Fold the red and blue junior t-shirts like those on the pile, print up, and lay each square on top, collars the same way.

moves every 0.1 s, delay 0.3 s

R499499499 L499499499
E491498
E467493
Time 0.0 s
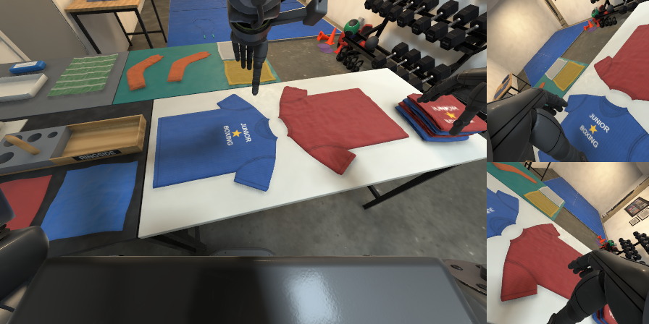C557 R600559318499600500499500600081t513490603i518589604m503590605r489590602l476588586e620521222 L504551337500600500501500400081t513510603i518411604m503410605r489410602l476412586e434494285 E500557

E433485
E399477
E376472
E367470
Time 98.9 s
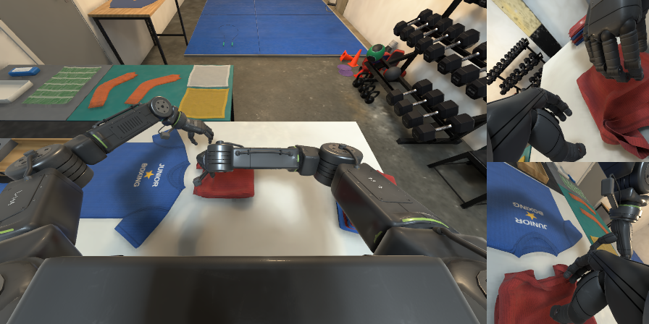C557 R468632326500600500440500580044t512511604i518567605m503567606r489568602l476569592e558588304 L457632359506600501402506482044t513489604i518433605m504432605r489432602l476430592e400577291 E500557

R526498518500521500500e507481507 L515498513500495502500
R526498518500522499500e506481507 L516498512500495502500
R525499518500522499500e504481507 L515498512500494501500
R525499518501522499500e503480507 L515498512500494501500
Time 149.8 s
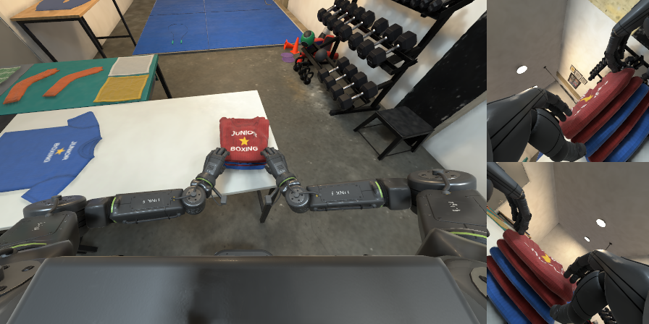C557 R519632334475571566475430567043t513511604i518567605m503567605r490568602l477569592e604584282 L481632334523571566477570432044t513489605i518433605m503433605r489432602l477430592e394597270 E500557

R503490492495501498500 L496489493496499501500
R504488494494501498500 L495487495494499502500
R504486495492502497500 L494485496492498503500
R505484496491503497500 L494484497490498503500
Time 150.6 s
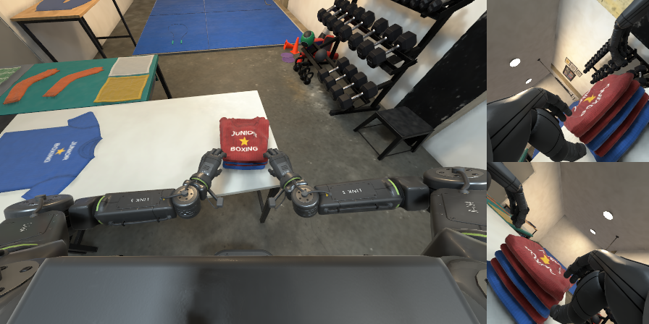C557 R521625329480580557474440575043t513511604i518567605m503567605r490568602l477569592e608578281 L478625329518580557476560424044t513489605i518433605m503433605r489432602l477430592e390592271 E500557

R506485500490503497500e502481506 L495485499490497503500
R505487500491503497500 L496487499491498503500
R503491500494502498500 L497490499494498502500
R502494499496501499500 L498494499496499501500
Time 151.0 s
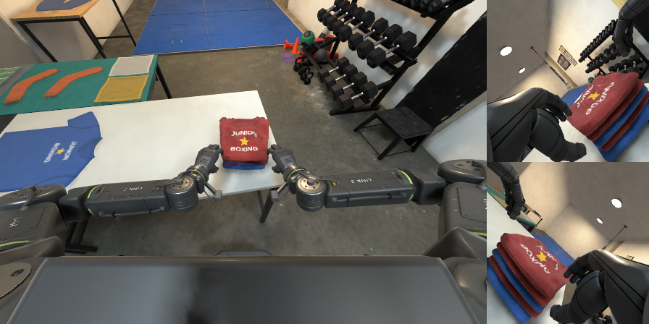C557 R524620328486587547474451583043t513511604i518567605m503567605r490568602l477569592e609572282 L476620328513587547477549416044t513489605i518433605m503433605r489432602l477430592e390587275 E500557

hold
hold
hold
hold
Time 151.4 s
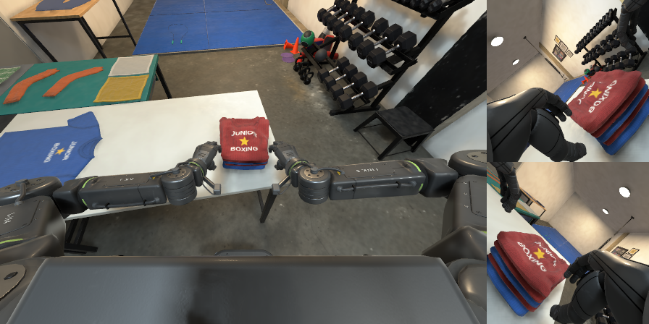C557 R525617328488591541475458587043t513511604i518567605m503567605r490568602l477569592e610569283 L475617328510591541478542412044t513489605i518433605m503433605r489432602l477430592e390585276 E500557

R500499501499501500500 L496499501499499500500
R501498503498502499500 L491498503498499501500
R502496506497502499500 L485496505497498501500
R503495507496503498500 L480495507496497501500
R504494509495504498500 L476494508494496501500
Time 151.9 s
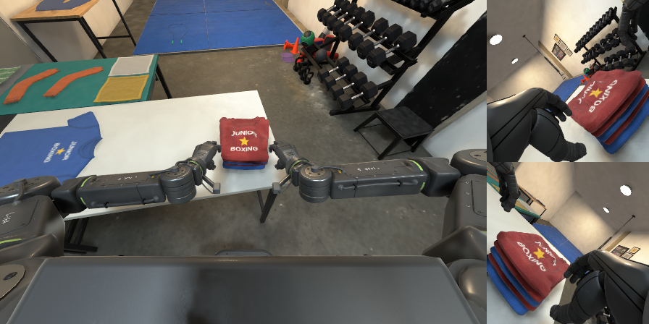C557 R525617329489591539476459588043t513511604i518567605m503567605r490568602l477569592e610569284 L474617328510591540479541411044t513489605i518433605m503433605r489432602l477430592e389584276 E500557

R504494509494504498500 L473493510494496501500
R504493511493505499500 L470493511493496502500
R505493512492505499500 L468493512492496502500t500499500
R505492513492505498500 L466492513492495502500
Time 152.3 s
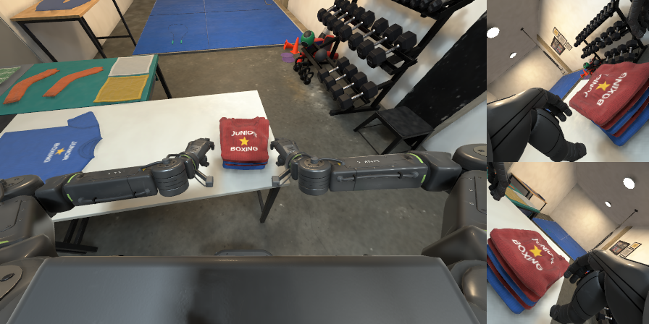C557 R526616331492593535478464591043t513511604i518567605m503567605r490568602l477569592e609566285 L467615331508593535481536408044t513489605i518433605m503433605r489432602l477430592e385579274 E500557

R506492513492505498500 L465492514492495502500
R506492513491505498500 L464491514492495501500e488477490
R506491513491506499500 L463492514491495501500
R506492514491506499500e493486509 L463492514491495501500
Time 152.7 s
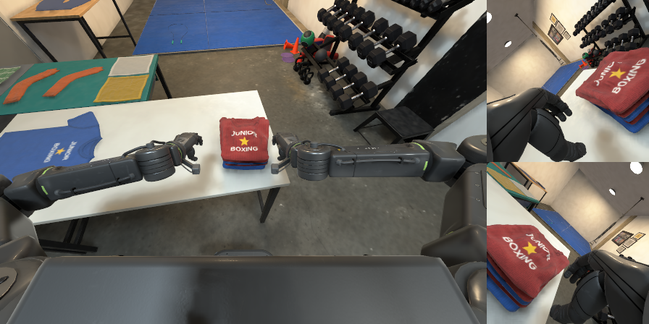C557 R528614336495596526483473595043t513511604i518567605m503567605r490568602l477569592e608563287 L456613335504596527485527405043t513488605i518433605m503433605r489432602l477430592e381573270 E500557

R506491514491506499500 L464492514491494501500
R506492513492505499500 L465492514491494501500
R506492513492505499500t500501500i500499500m500499500r500499500 L466492513492495501500i500501500l500501500
R506493512492505499500 L468492512493496501500
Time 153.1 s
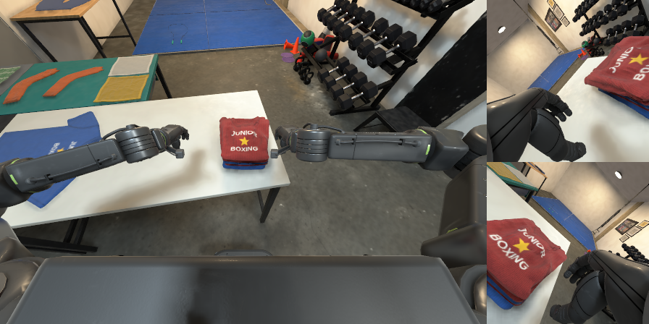C557 R530611340498599516489484598043t513511604i518567605m503567605r490568602l477569592e606559290 L443611339502599517491517402043t513488605i518433605m503433605r489432602l477430592e377566266 E500557

R505493511493505500500 L470493511493496501500
R504493510494504500500 L472494510493496501500
R504494508494504500500 L475494510494496500500
R504495507495503500500e495491505 L479495508495497500500
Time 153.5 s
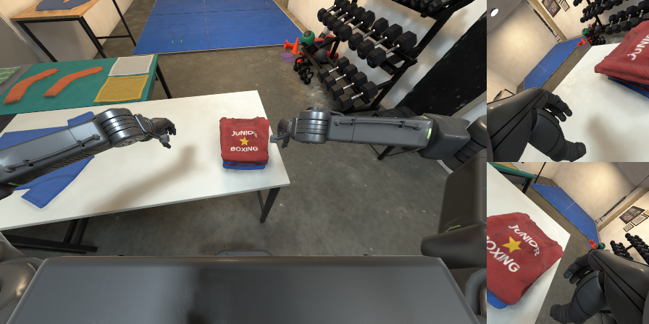C557 R532609344500600507495493600042t513512604i518567605m503567605r490567602l477569592e605556292 L433609343500600508496508400043t513488605i518433605m503433605r489432602l477431592e376563264 E500557

R504496506496503500500e496492504 L484495506496497500500
Re497493503 L490496503
hold
Lr500501500
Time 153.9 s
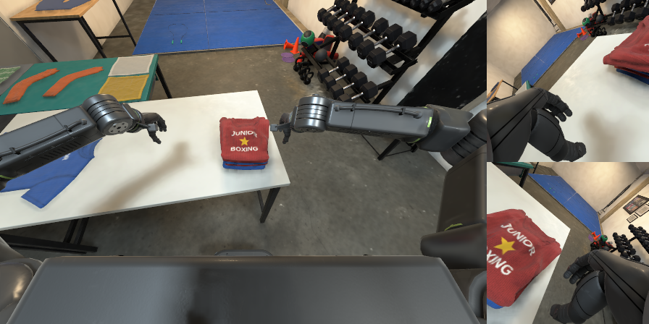C557 R533607347500600501499499600042t513512604i518567605m503567605r490567602l477569592e604554293 L425608346500600501500501400042t513488605i518433605m503433605r489432602l477431592e376561264 E500557

hold
L500500499
hold
B500501500
B501505501
B502510501
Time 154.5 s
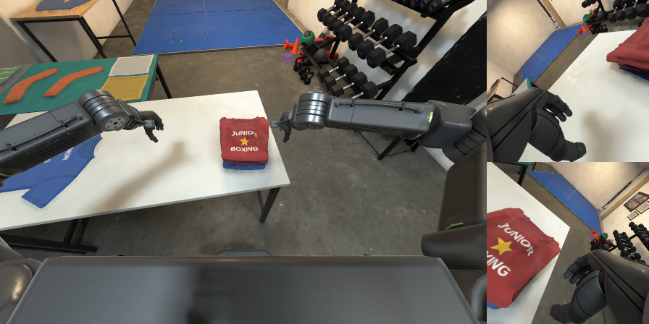C557 R533607347500600500499500600042t513512604i518567605m503567605r490567602l477569592e603553293 L423607347500600500501500400042t513488605i518433605m503433605r489433602l477431592e376561264 E500557

B503517502
B505522503
B506528504
B507533504
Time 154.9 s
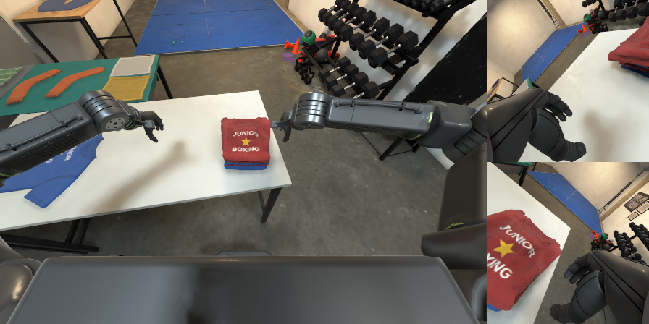C557 R533607347500600500499500600042t513512604i518567605m503567605r490567602l477569592e602553293 L423607347500600500501500400042t513488605i518433605m503433605r489433602l477431592e375561264 E500557

B507538505
B508543505
B509547506
B511551507
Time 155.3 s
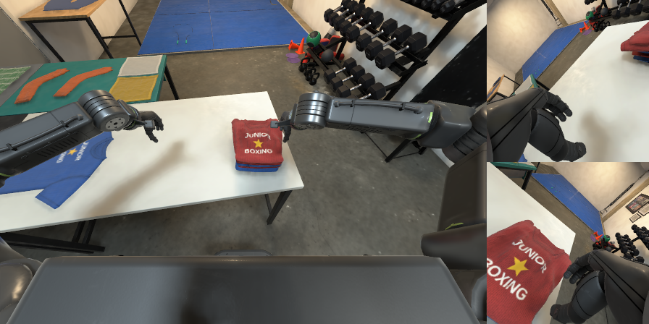C557 R533607347500600500499500600042t513512604i518567605m503567605r490567602l477569592e603553293 L423607347500600500501500400042t513488605i518433605m503433605r489433602l477431592e375561264 E500557

B511555508
B512559508
R499499499 B512563508
B513565508
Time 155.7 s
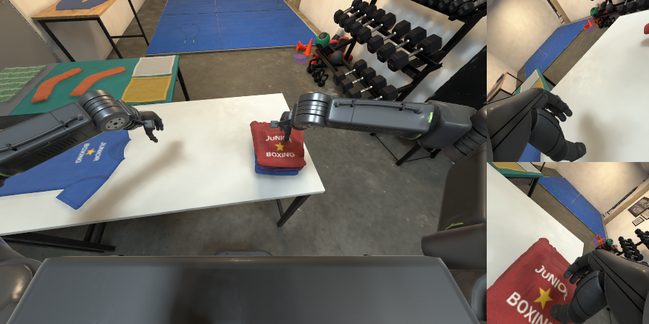C557 R533607347500600500499500600042t513512604i518567605m503567605r490567602l477569592e603553293 L423607347500600500501500400042t513488605i518433605m503433605r489433602l477431592e375561264 E500557

B513568508
B514570509
B514571510
B514572510
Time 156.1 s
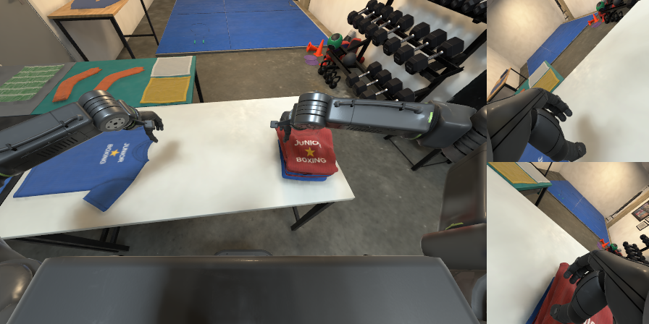C557 R533607347500600500499500600042t513512604i518567605m503567605r490567602l477569592e603553293 L423607347500600500501500400042t513488605i518433605m503433605r489433602l477431592e375561264 E500557

B514572509
B514573509
B514572509
B514572509
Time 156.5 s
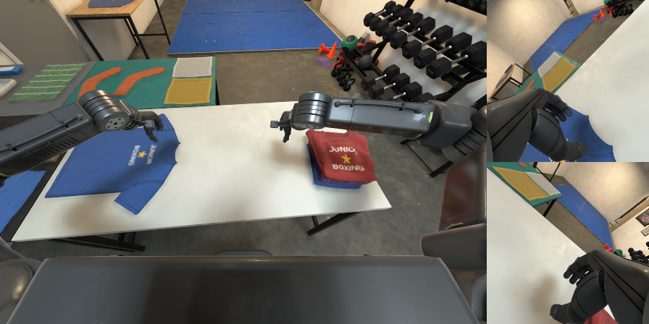C557 R533607347500600500499500600042t513512604i518567605m503567605r490567602l477569592e603553293 L423607347500600500501500400042t513488605i518433605m503433605r489433602l477431592e376561264 E500557

B514571509
B514569509
B513566509
B513564509
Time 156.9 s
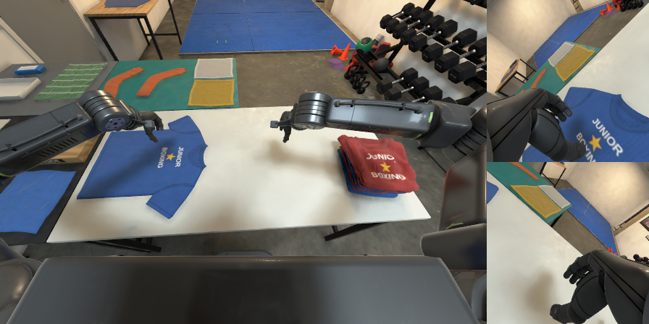C557 R534607347500600500499500600042t513512604i518567605m503567605r490567602l477569592e603553293 L423607347500600500501500400042t513488605i518433605m503433605r489433602l477431592e376561264 E500557

B512561508
B512558507
B511554507
B510550507
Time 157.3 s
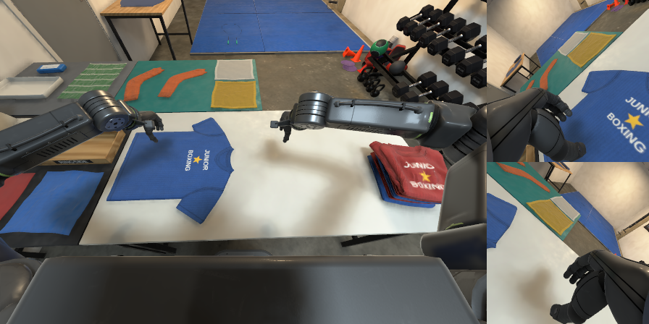C557 R534607347500600500499500600042t513512604i518567605m503567605r490567602l477569592e604553293 L424607347500600500501500400042t513488605i518433605m503433605r489433602l477431592e376561264 E500557

B509545506
B508541505
B507536505
B506531504
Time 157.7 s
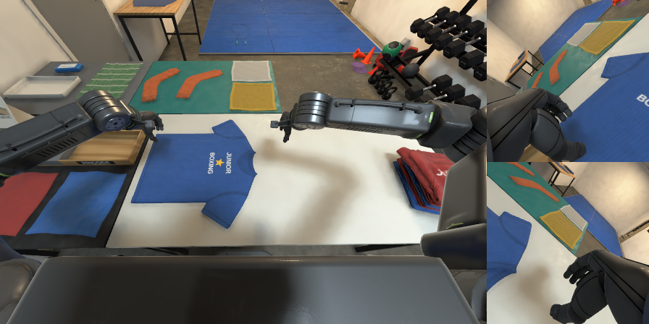C557 R534607347500600500499500600042t513512604i518567605m503567605r490567602l477569592e604553293 L424608347500600500501500400042t513488605i518433605m503433605r489433602l477431592e376561264 E500557

B505525503
B504520502
B503514502
B502509501
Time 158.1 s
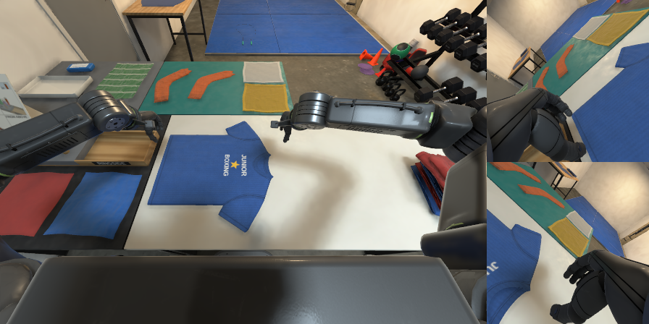C557 R534607347500600500499500600042t513512604i518567605m503567605r490567602l477569592e604553293 L424607347500600500501500400042t513488605i518433605m503433605r489433602l477431592e376561264 E500557

hold
hold
hold
hold
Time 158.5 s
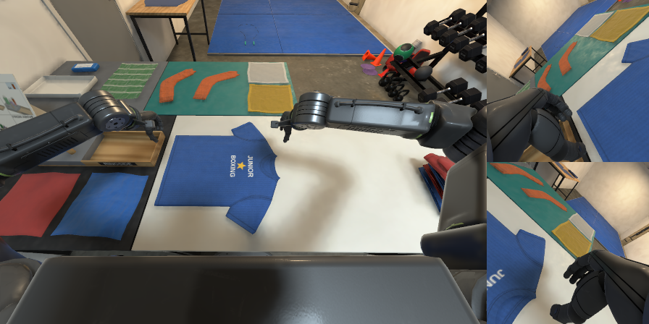C557 R534607347500600500499500600042t513512604i518567605m503567605r490567602l477569592e604553293 L424607347500600500501500400042t513488605i518433605m503433605r489433602l477431592e376561264 E500557

hold
R498503502 L499503502
R498507504 L498507505
R497512507 L498511508
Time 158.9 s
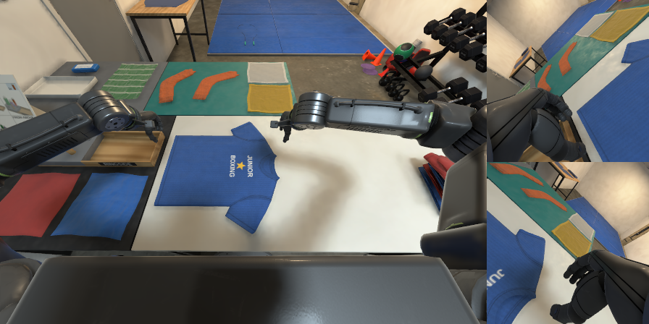C557 R533607347500600500499500600042t513512604i518567605m503566605r490567602l477569592e603553293 L423607347500600500501500400042t513488605i518433605m503433605r489433602l477431592e375561264 E500557

R496514510 L497514510
R495517512 L496516511
R495518512 L496518512
R494520513 L495520513
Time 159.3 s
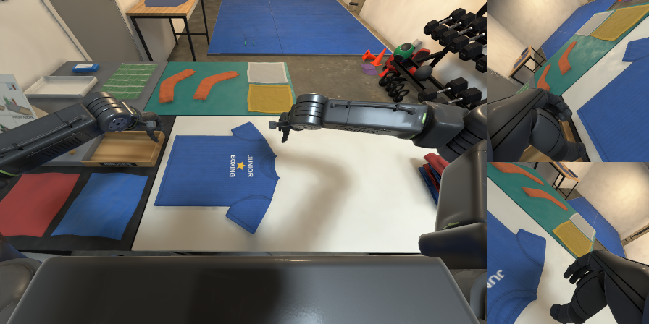C557 R532610350500600500499500600042t513512604i518567605m503567605r490567602l477569592e602554295 L423611349500600500501500400042t513488605i518433605m503433605r489433602l477431592e376562266 E500557

R494521514 L495521514
R494523514 L495522515
R494523515 L495523515
R494524514 L495523515
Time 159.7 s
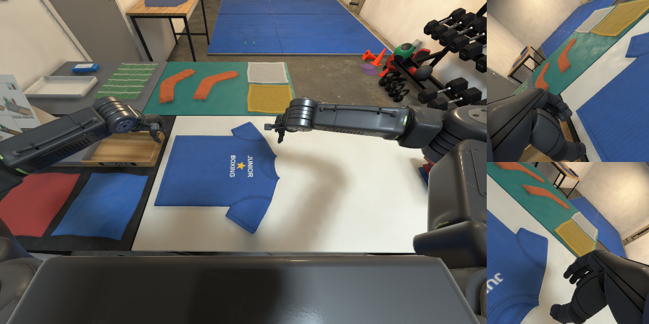C557 R530617354500600500499500600042t513512604i518567605m503566605r490567602l477569592e598558297 L421617354500600500501500400042t513488605i518433605m503433605r489433602l477431592e378565268 E500557

R494524514e484511509 L495523514
R494524513e485510508 L495524513
R494524513 L495524513
R495524512 L496524512
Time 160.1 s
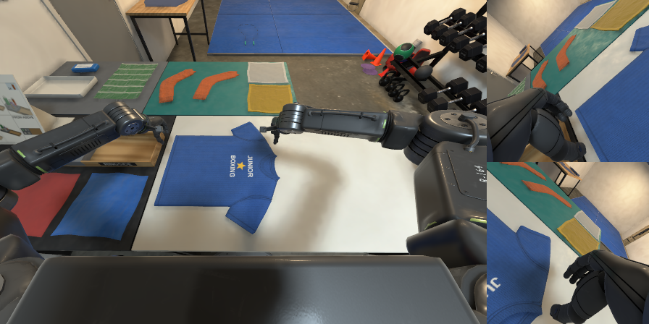C557 R528625359500600500499500600042t513512604i518567605m503566605r490567602l477569592e593562300 L419625359500600500501500400042t513488605i518433605m503433605r489433602l477431592e380568271 E500557

R496524511 L496524511
R496523509 L497523509
R497523507 L497522508
R497521506 L498521506
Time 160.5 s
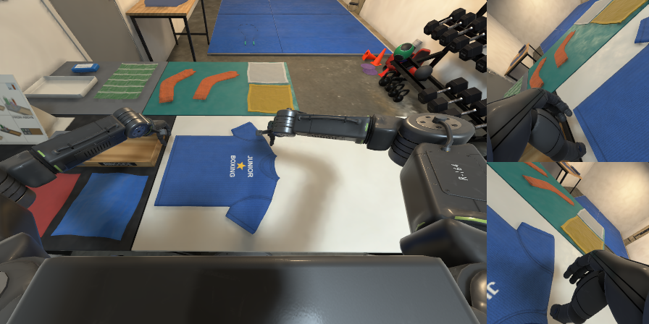C557 R526633364500600500499500600042t513512604i518567605m503566605r490567602l477569592e589566302 L417633363500600499501499400042t513488605i518433605m503433605r489433602l477431592e383572274 E500557

R498521505 L498521505
R499520505 L499520504
R500519504 L499519504
R499517503e490507503 L500517503
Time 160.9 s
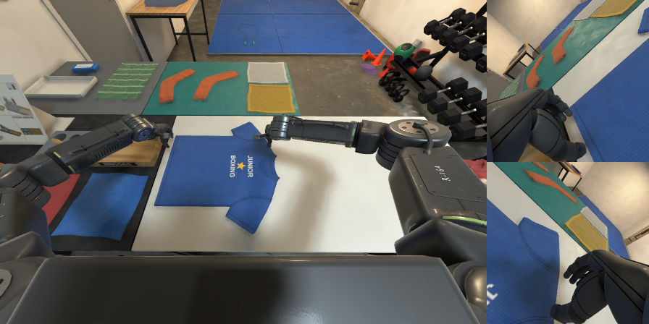C557 R525641366500600500499500600042t513512604i518567605m503566605r490567602l477569592e585570303 L416641366500600500501500400042t513488605i518433605m503433605r489433602l477431592e386576276 E500557

R499516501 L500515502e507505507
R500514501 L499514501
R500513500 L500512500
R501512499 L500511499
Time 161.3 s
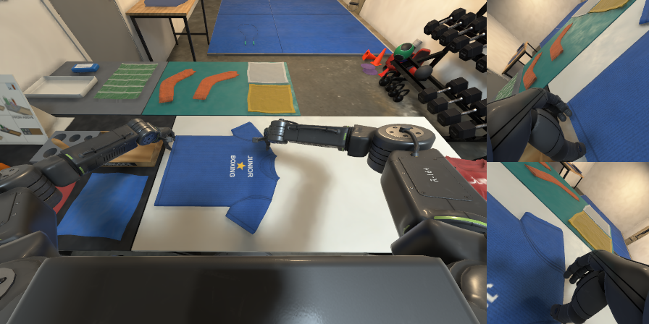C557 R525647368500600500499500600042t513512604i518567605m503566605r490567602l477569592e582573303 L416647367500600500501500400042t513488605i518433605m503433605r489433602l477431592e388578278 E500557

R501510499 L501510499
R501509499 L500509499
R500508499 L501508499
R500507499 L501506499
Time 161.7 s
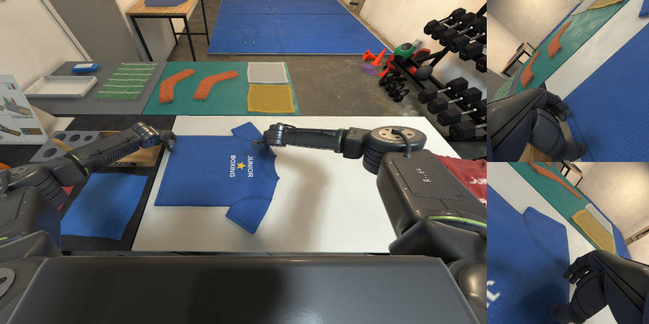C557 R524651368500600500499500600042t513512604i518567605m503566605r490567602l477569592e581575303 L416651368500600500501500400042t513488605i518433605m503433605r489433602l477431592e389579279 E500557

R501505499 L501505499
R501504499 L501504499
R501503499 L501503499
hold
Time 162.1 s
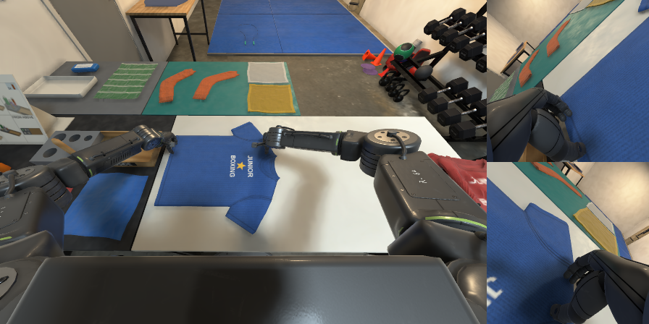C557 R524654368500600500499500600042t513512604i518566605m503566605r490567602l477569592e580577303 L416654368500600500501500400042t513488605i518433605m503433605r489433602l477431592e390581279 E500557

R500502499
Rt500499500m500501500 Lm500501500
hold
Ri500500501 Li500499500
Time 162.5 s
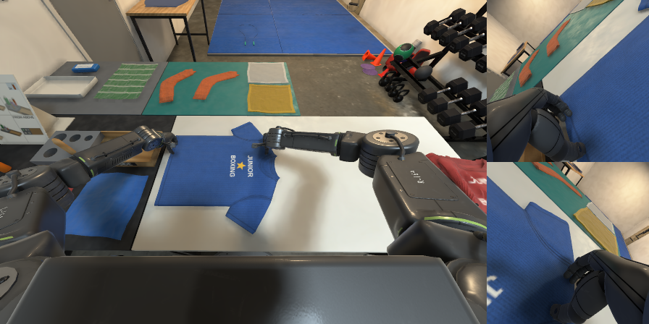C557 R524654369500600500499500600042t513512604i518566605m503566605r490567602l477569592e579577303 L416654368500600500501500400042t513488605i518434605m503433605r489433602l477431592e391581280 E500557

Rt500499501
Ri500501501
Ri500501500 Lm501500501
Rt500502500i500498500r500496500l500496500 Lt500497499i500501500r500504500l500504500
Rt500507499i500495499m500498500r500494500l500493500 Lt500493499i500503500m500501500r500505500l500505500
Rt501512498i500493499m500497500r500494500 Lt501488499i500506500m500503500r500505500l500505500
Rt501512498i500493499m500496500r500496500l500496500 Lt501488499i500507500m500504500r500503500l500503500
Rt501510498i500494499m500496499r500496500l500497500 Lt501490499i500507500m500504500r500503500l500503500
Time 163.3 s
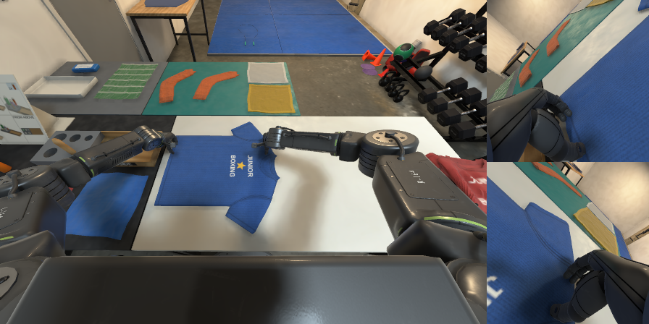C557 R524654369500600500500500600040t512513605i518565606m503567605r490564602l477566592e579577304 L416654368500600500501500400040t513486604i518434605m504434605r489436602l477435592e391581280 E500557

Rt500504500m500497500r500496500l500496500 Li500505499m500504500r500504500l500504500
Rt500501500i500497500 Lt500498500m500503500r500504500l500504500
Rt499497501i500500501r500499500l500499500 Lt499502500i500501499r500502500l500502500
Rt499494501i500502501m500501501r500503500l500503500 Lt499506501i500497501m500499501r500498500l500497500
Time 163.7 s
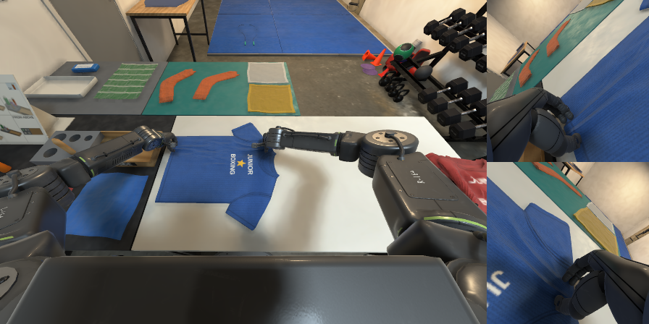C557 R524654368500600500500500600022t513525603i518558604m503562604r490558602l477560592e579578303 L416654368500600500501500400022t514474603i518441605m504438605r489440602l477439592e391581280 E500557

Rt499492502i500504501r500505500l500505500 Lt499509501i500496501r500495500l500495500
Rt500493501r500505500 Lt499509501i500496501m500498501
Rt500494500i500505500 Lt499507501i500496501
Rt500495500m500501500 Lt500506501m500498501
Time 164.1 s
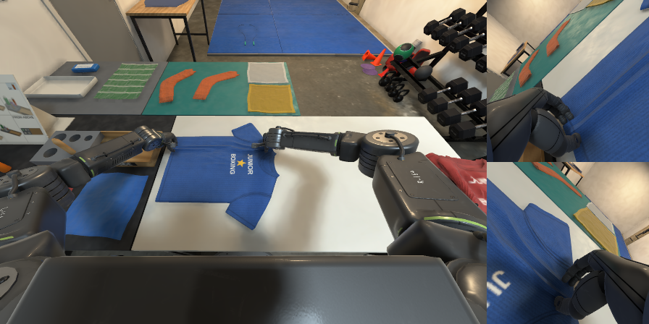C557 R524654368500600501500499600026t513521604i518559605m503561605r490560602l477562592e579578303 L416654368500600500501500400026t513478604i518441605m504439605r489440602l477438592e391581280 E500557

Rt500496500 L500502499
Rt500499500r500498500l500499500 Lt500500501i500501500m500499500r500502500l500502500
Rt500505500i500498500m500499500r500494500l500495500 Lt500498500
Rt501510499i500495500m500498500 Lt500493499i500504499m500501500r500507500l500506500
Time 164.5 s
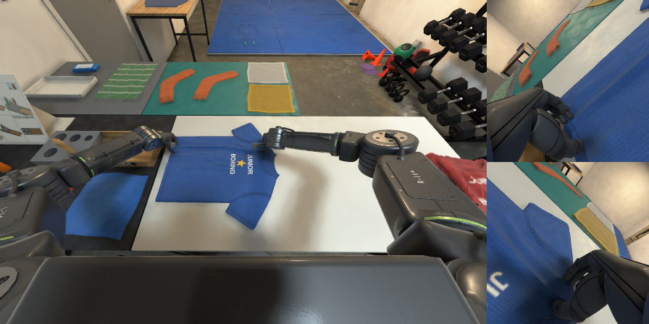C557 R524654369500600500499500600033t513516604i518563605m503562605r490563602l477564592e579578303 L416654368500600500501500400034t512485605i518438606m504439605r489438602l477436592e391581280 E500557

Rt501513498i500494499m500497499 Lt501488498i500507499m500503500l500506500
Ri500494499m500497499r500498500l500498500 Lt501488498i500507499
Rt500507498i500495499m500496499r500498500l500497500 Lt501490498i500506499m500503500r500503500
Rt500504499m500497500r500497500 Lt500493498i500505499m500503500r500503500l500503500
Rt500503499i500497500m500497500l500497500 Lt500496499m500503500r500503500
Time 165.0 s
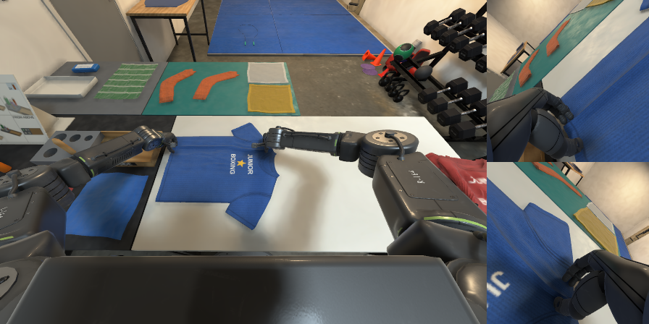C557 R524654369500600500499500600020t513526603i518558604m503560604r490557602l477559592e579578303 L416654368500600500501500400023t513477604i518443605m504440605r489444602l476442592e391581280 E500557

Rr500498500 Ll500503500
Rt500503500i500498500m500498500r500498500l500498500 Lt500497500i500503500m500502500r500502500
Ri500498500 Lr500502500l501502500
Rt500503500i500497500m500498501r500498500l500498500 Lt500497500i500503500m500502501r500502500
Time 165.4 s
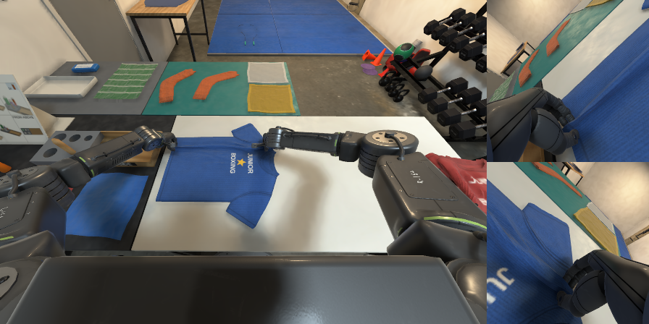C557 R524654368500600500500500600011t514531602i518554604m503555604r490554602l477555592e579578303 L416654368500600500501500400011t513470602i518448604m504445604r489447602l476446592e391581280 E500557

Rr500498500 Lt500497499i500503499m500502500r500502500l500503500
Rt500503499i500497500m500498500r500498500l500498500 Lt500497499m500503500r500502500
Rt500504499i500497499m500498499r500497500l500497500 Lt500497499i500503499r500502500l500503500
Lr500502500
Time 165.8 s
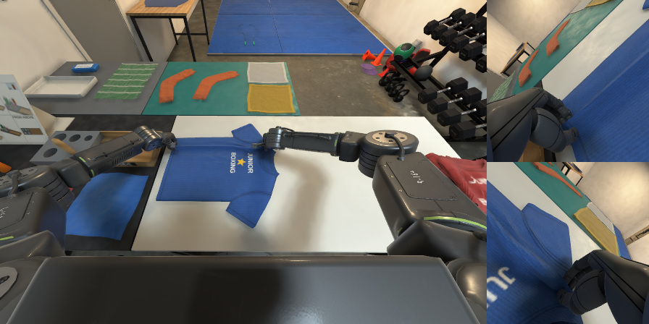C557 R524654368500600500500500600007t514533602i518552604m503553604r490552602l477553592e579578303 L416654368500600500501500400005t514467602i518451604m504447604r489450602l477448592e391581280 E500557

Rm500498500
Ri500498500
Lt500497499m500501501r500501500
Rt500503499i500497500m500499500r500499500 Li500503500
Rl500499500
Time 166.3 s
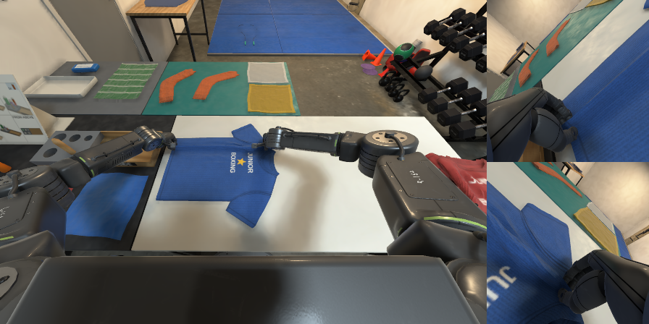C557 R524654368500600500500500600004t514534602i518550604m503551604r490549602l476550592e579578303 L416655368500600500501500400003t514466602i518451604m504450604r489452602l477451592e391581280 E500557

Rt500504499m500498500 Lt500496499r500501500l500501500
Rr500499500 Li499504499m500501500
Ri500497499l500499500 Lr500501500l500502500
Rr500498500 Lt500495499r500501500
Rt500505499 Lm500501500
Li500504499r500501500
Rm500498500l501499500 Lm500501500l500501500
Rt500505498i499496499 Lt500495498i500505499r500501500
R501498499r500498500 L500498499m500502500
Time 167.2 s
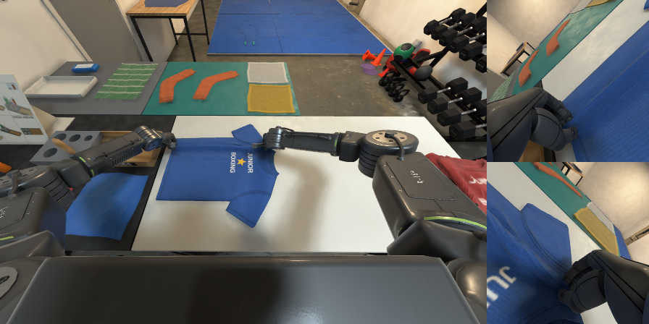C557 R524654368500600500499500600002t514535603i518550604m503550604r490547603l477548592e579578303 L416654368500600500501500400001t513466603i517452605m504451604r489455602l477453592e391581280 E500557

R501495499l500499500 L500495499t500494498r500501500
R501491499t500506498m500498499 L500491499
R501487499501500500500i500496499 L501486499501501500500i500505498r500501500l500501500
R502483499 L501483499i500506498
R502481499i500495499 L501481499
R502480500501500500500 L501480499501500500500
